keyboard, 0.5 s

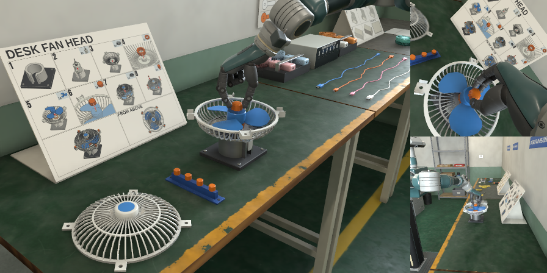R 78 339 896, 0 100 0, -98 0 21, 19, tips 14 27 125, 24 60 125, 6 60 126, -10 43 56, -22 42 51. Base. Camera 478, 1 43 90, 100 -2 0

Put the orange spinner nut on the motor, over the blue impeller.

> a2 f1 s1 e55 x15
